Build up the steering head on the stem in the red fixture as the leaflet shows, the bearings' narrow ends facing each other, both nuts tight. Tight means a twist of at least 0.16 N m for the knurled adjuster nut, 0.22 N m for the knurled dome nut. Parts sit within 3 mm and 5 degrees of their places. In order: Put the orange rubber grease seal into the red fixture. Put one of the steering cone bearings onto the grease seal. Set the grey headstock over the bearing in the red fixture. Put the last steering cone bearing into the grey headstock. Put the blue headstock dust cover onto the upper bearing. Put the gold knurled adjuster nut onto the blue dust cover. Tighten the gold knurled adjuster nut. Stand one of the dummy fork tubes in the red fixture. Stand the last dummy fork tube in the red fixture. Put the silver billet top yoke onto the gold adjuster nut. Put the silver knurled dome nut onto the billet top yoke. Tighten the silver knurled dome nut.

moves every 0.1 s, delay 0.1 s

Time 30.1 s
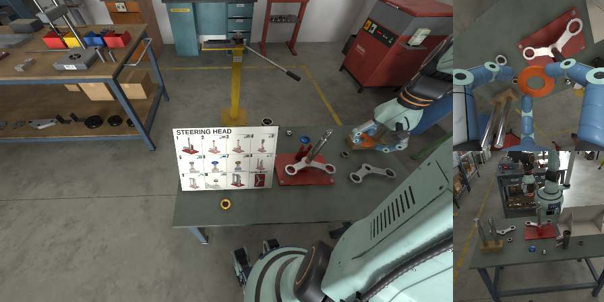C553 R611599335501600500451501587050t500470636i531515637m469515637e557510271

R476472540500505501500
R477488537500504501500
R482504528
R490511517
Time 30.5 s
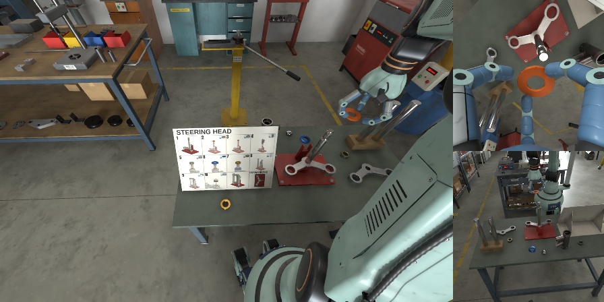C554 R600590351501600499458501591050t500470636i531515637m469515637e557512278

R496511508
R498507502
hold
R500500500
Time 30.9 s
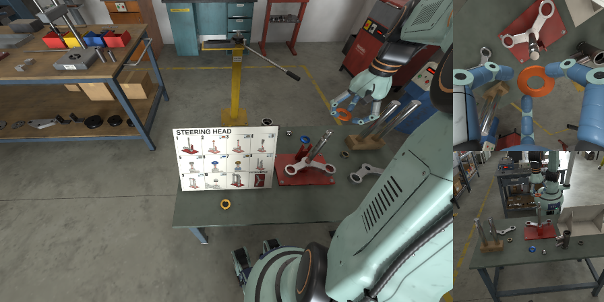C554 R599593354500600500457500590050t500470636i531515637m469515637e558513279

hold
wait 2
R497511496
R494523492
R493529492
